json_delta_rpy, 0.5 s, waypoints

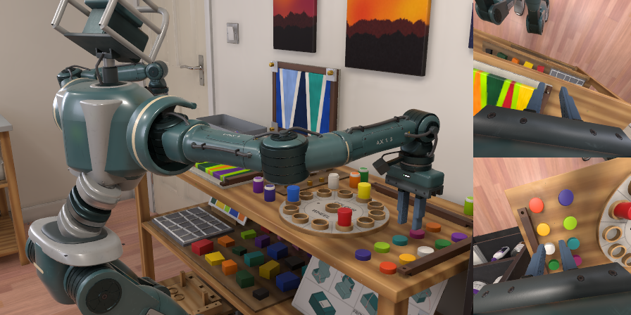R 372 -633 84, -1 1 -100, 14 99 1, 27. L 347 299 123, 0 0 -100, 1 100 0, 30. Base. Camera -551 -1158 541, 62 73 -29, 76 -65 -3

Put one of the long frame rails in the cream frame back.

{"right": {"position": {"x": -3.0, "y": -49.8, "z": -23.2}, "rotation": {"roll": -0.9, "pitch": -0.3, "yaw": 0.4}}, "left": {"position": {"x": 0.1, "y": 0.0, "z": -0.1}}}
